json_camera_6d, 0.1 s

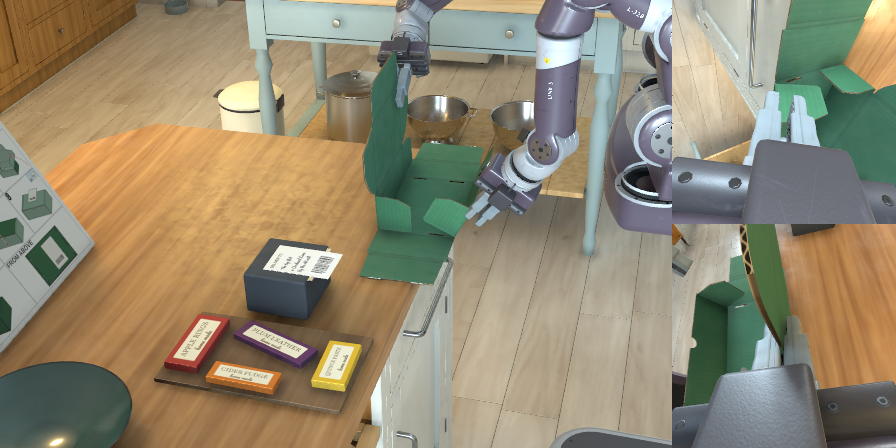R 115 -244 1945, -21 88 -43, -95 -8 30, 7. L 247 -18 1741, -41 49 76, -81 -59 -6, 11. Base. Camera 983, -5 -86 -51
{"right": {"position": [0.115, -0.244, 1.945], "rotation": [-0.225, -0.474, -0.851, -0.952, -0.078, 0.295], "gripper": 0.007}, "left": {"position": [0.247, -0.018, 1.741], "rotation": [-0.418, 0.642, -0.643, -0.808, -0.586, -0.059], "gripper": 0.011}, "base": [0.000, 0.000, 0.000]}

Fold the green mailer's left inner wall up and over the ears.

{"right": {"position": [0.116, -0.240, 1.946], "rotation": [-0.232, -0.479, -0.847, -0.951, -0.072, 0.301], "gripper": 0.000}, "left": {"position": [0.237, 0.033, 1.715], "rotation": [-0.447, 0.633, -0.631, -0.740, -0.658, -0.136], "gripper": 0.008}, "base": [0.000, 0.000, 0.000]}
